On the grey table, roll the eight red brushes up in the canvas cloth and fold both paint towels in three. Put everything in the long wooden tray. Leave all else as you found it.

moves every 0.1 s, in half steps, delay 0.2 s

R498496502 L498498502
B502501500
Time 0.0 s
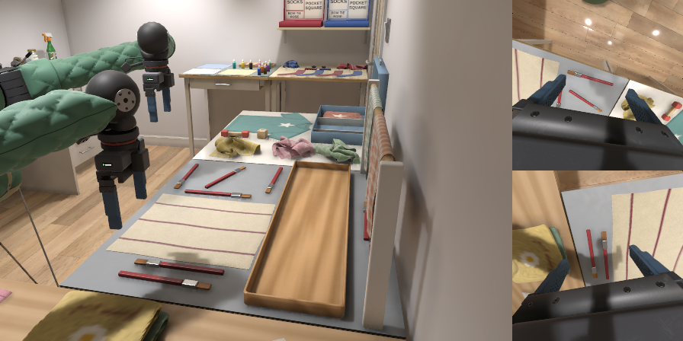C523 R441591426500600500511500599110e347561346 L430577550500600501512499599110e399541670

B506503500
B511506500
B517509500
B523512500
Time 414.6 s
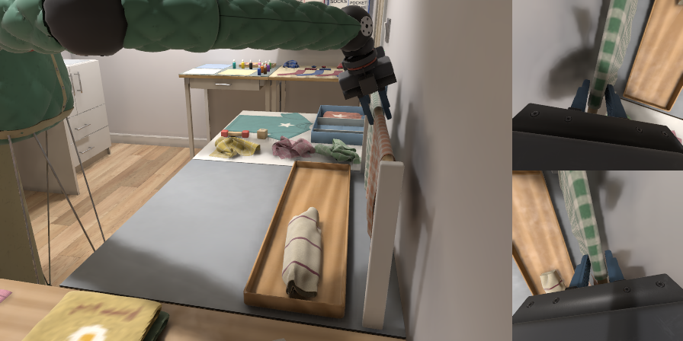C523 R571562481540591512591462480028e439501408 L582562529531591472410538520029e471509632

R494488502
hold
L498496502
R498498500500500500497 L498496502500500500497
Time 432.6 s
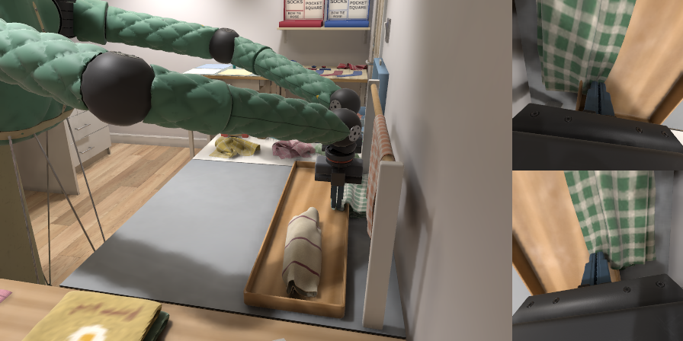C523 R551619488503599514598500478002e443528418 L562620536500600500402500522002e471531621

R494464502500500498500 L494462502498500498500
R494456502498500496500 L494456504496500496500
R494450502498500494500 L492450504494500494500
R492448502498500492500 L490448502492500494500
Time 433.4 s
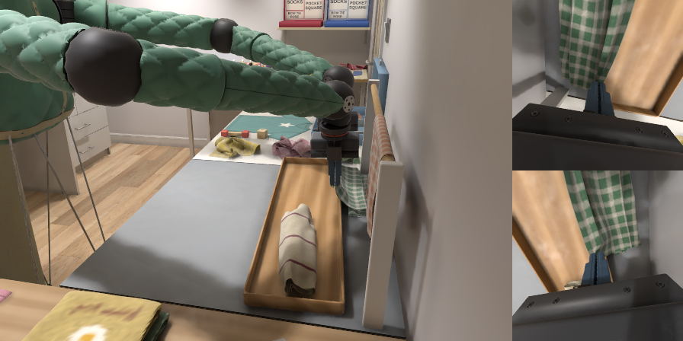C523 R549604489510599512597493478002e441519412 L559604537506600494403507522002e470524631

hold
L498496500
R496496502
hold
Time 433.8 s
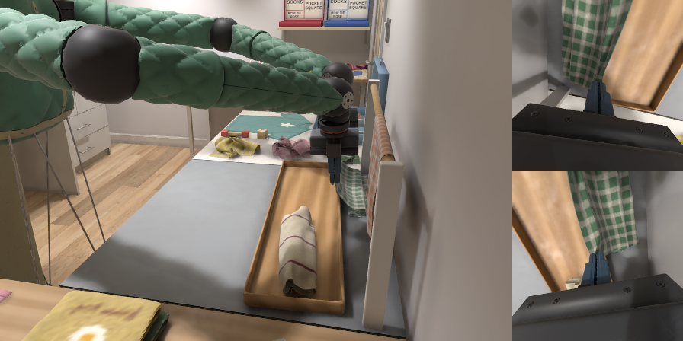C523 R549604489510599512597493478002e441519412 L560604537505600494403507522002e470523632

hold
R496496502
hold
hold
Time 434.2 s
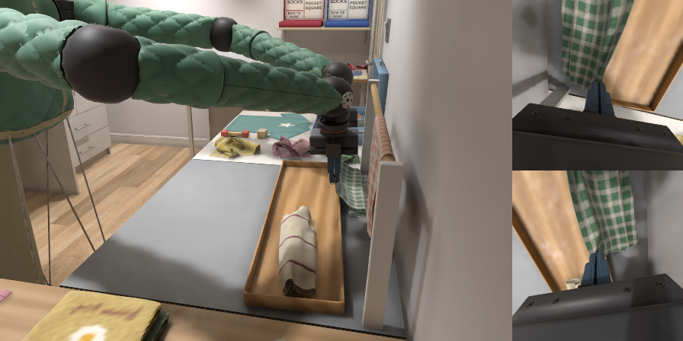C523 R549603489510599512597493478002e441519412 L559603537505600494403507522002e470523632

R498496500
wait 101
R498490500500500496500 L500490500498500496500
R500480498500500494500 L500480498498500494500
R500468496500500490500 L502466498496500490500
R502456496500500486500 L502456496496500488500
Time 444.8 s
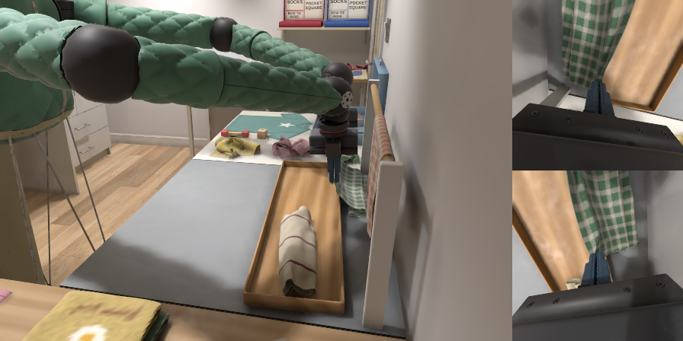C523 R549603489511599512597492478002e440518410 L560603537507600493403508522002e470523633

R504448496500500484500 L504448496494500486500
R504444496500500484500 L504444494494500486500e504482496
R504442496500498486500 L504442496496500486500
R504442496498498488500 L504442496496500488500
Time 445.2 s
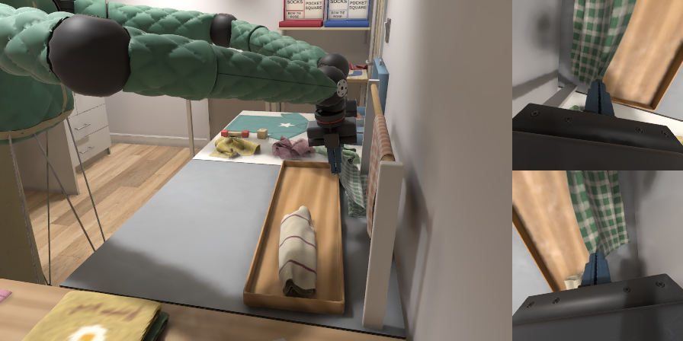C523 R550594488520597512596483478002e438513406 L561594536515598490404517521002e469518637

R504444496498500490500 L502446498498500490500
R504444498498500492500e506482508 L504444500498500492500
R504442500498500492500e506478508 L502442498498500492500
R502438500498500492500 L502436498498500492500
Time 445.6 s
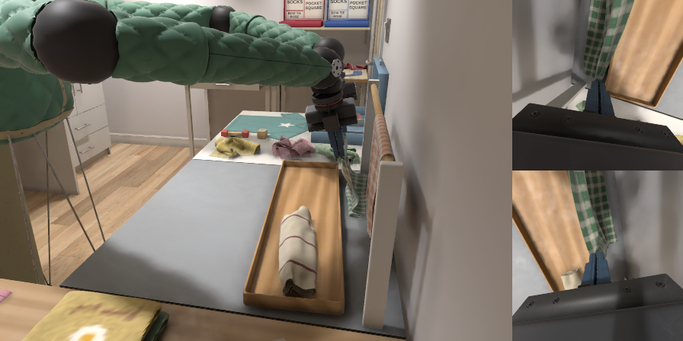C523 R551582487529595511594474479002e436508403 L562582535524596488406526521002e469512640

R500436500498500494500 L502436498498500494500
R502434498500500494500 L502436500498500494500
R502436498500500494500 L502436500498500494500
R502436498498500494500 L500438500500500494500
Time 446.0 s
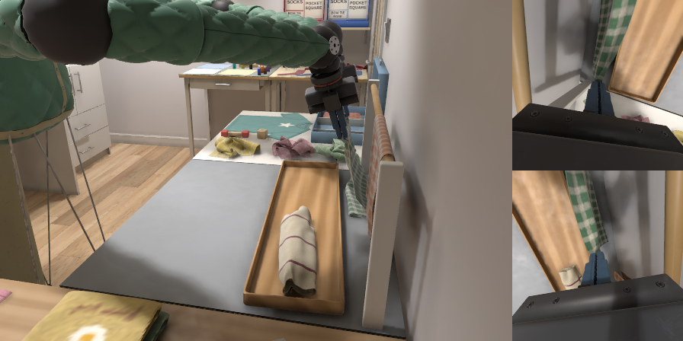C523 R552569486533594510593469480002e435501401 L563570534528595486407531520002e468507642

R500438500498500496500 L500440500500500496500
R498440502 L500438500500500496500
R498440502500500496500 L498440500
R496442502 L496440500498500498500
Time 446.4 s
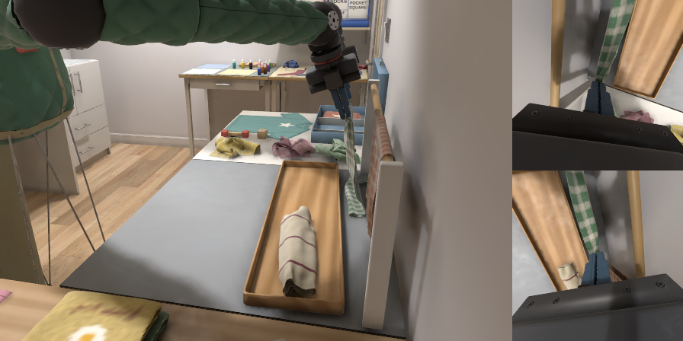C523 R553558486536593510592466480002e434496400 L564559534531594486408534520002e468501643

R496438500498500496500e508478514 L496438502498500496500
R496436500 L494438502
R494438502 L494438500
R494440502500500498500 L494440500500500498500
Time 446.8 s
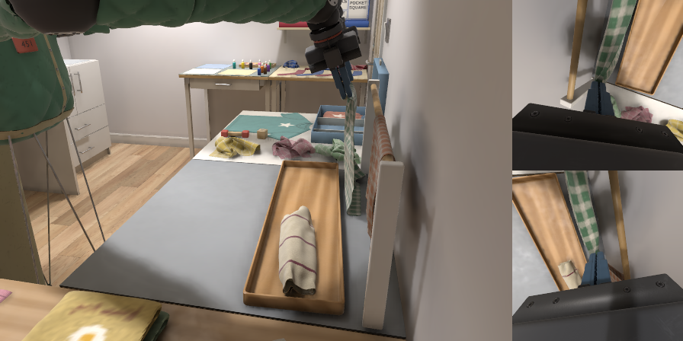C523 R553547486538592509591464480002e432490400 L563547534533593485409536520002e467496644

R494446502 L494446502
R492452502500500498500 L492452502500500498500
R492460502 L492458502
R490466502 L490468502
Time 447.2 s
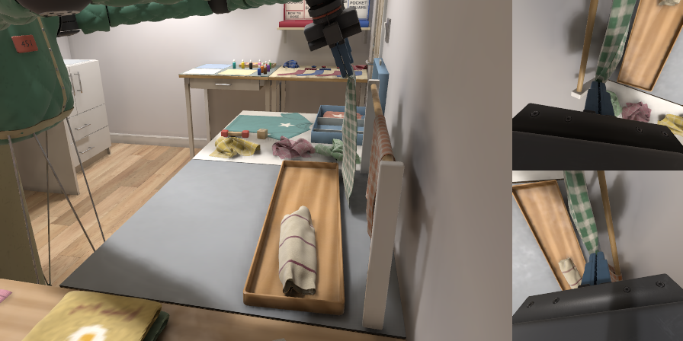C523 R552536486539592509591463480002e431486400 L562536534534593485409537520002e466491644

R486474504 L486476504e502494490
R478482506 L478482504
R468484506 L468482506
R460484508498500498500 L458484510498498500500
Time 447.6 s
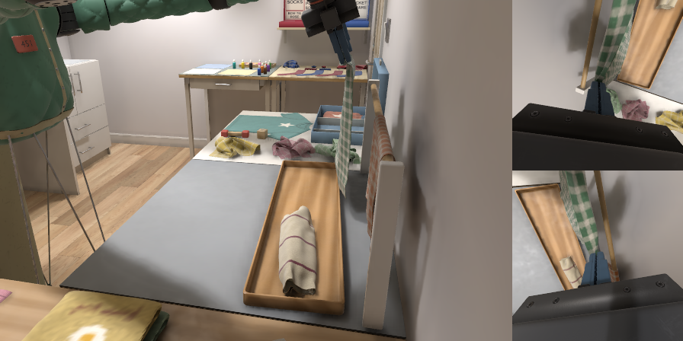C523 R550530487539591509591463480002e430484399 L561530534535593485409537520002e465488646

R454484510498498498500 L450486512
R450488512e494496494 L444488512
R448492512500498502500 L444492512500498500500
R448494512 L446494514
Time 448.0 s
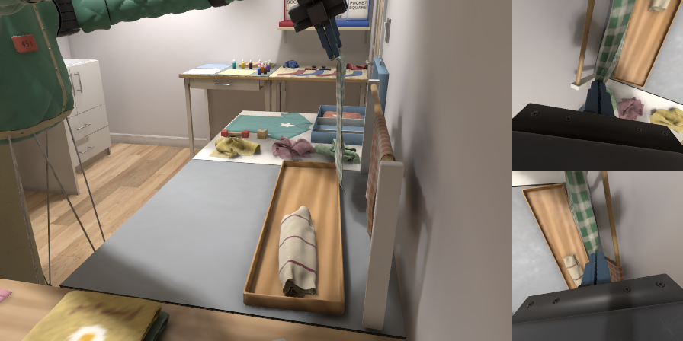C523 R542527488541591509590461481002e427481395 L552528536535592485409538519002e463487652

R448496512 L446498514500498502500
R446498514500498502500 L444498514
R442500514 L440500512500500504500
R438500514500498504500 L436500514500500504500
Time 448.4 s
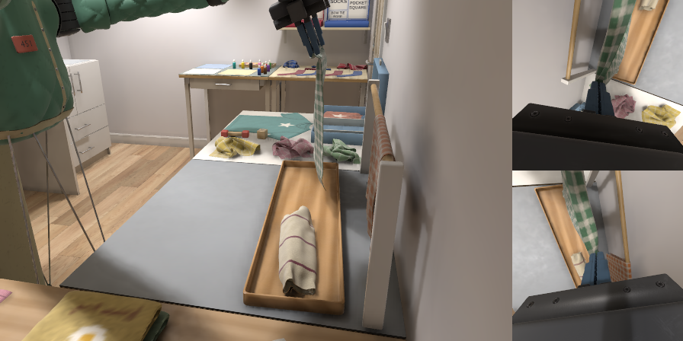C523 R531527490540591509591462482002e423481391 L541527539535593485409537518002e460486658

R438500514500498504500 L434500514500498504500e492504518
R438502514500498504500 L434502516500498506500e490500520
R438504514500498506500 L436502516500498506500
R440504514e496502496 L438504514502498506500
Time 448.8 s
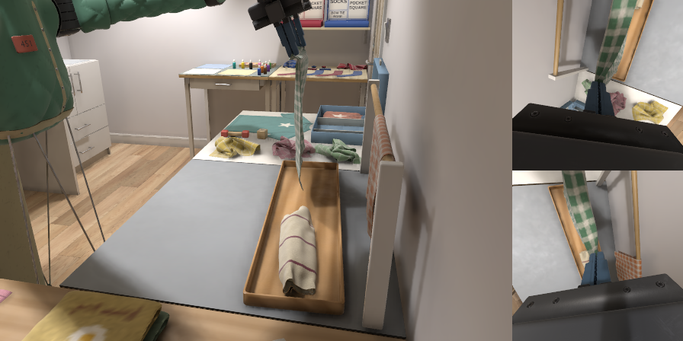C523 R519528493538592509592464483002e420480387 L528528541533593486408535517002e457486665

R446504514500500506500 L444504512502500506500
R450504512 L450506510
R454506510502500504500 L454508510500500504500
R456508510502500504500 L454508510500500504500
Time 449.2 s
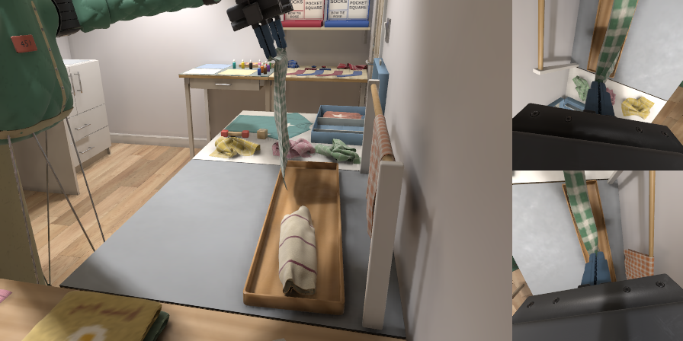C523 R508529496534593510593467484002e417480385 L516529544530595486407532517002e454486670

R456510510502500504500 L456508510500500506500
R456512510500500504500 L456510510
R458514508500500504500 L460514510502500504500
R462514508500500504500e502506500 L462514508502500504500
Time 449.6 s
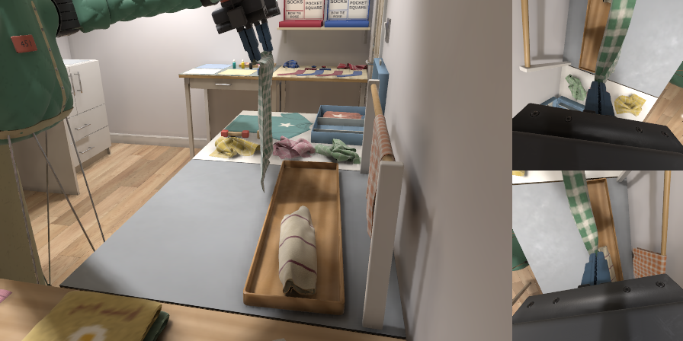C523 R499531498532594511594470483002e416481383 L508532546527595486406529516002e452487674

R466512508500500504500 L466512506
R472508506 L470510506500500502500
R478508504502500502500 L478508506500500502500
R486504502 L486504504
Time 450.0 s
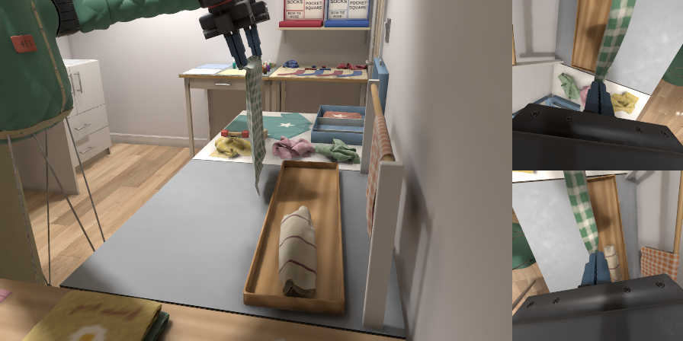C523 R492534499530595511595472483002e415481382 L501535548525596487405527517002e450489676

R492502502 L492500502500500502500
L496498500e506500490
hold
hold
